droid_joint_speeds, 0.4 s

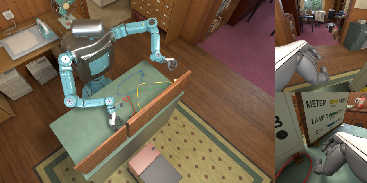R joints 65 30 -62 92 6 -85 134, 681 -208 40, 61 25 -75, 37 -93 -1, 15, tips 18 26 107, 17 68 108, 6 43 74. L joints 125 58 -125 106 -139 83 -14, 625 442 159, 70 6 -71, 7 -100 -1, 14, tips 17 -26 107, 17 -68 108, 6 -43 75. Torso joints 203. Base. Camera 1050 -445 1294, -35 37 -86, 68 74 4

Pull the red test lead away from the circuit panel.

[-0.01, -0.06, -0.01, -0.08, -0.05, -0.02, 0.03, 0.84, 0.000, 0.000, 0.000, 0.000, 0.000, 0.000, 0.000, 0.000, 0.000, 0.00, 0.00, 0.00, 0.00, 0.00, 0.00, 0.00, 0.85, 0.000, 0.000, 0.000, 0.000, 0.000, 0.000, 0.000, 0.000, 0.000, 0.000, 0.000, 0.000, 0.000]
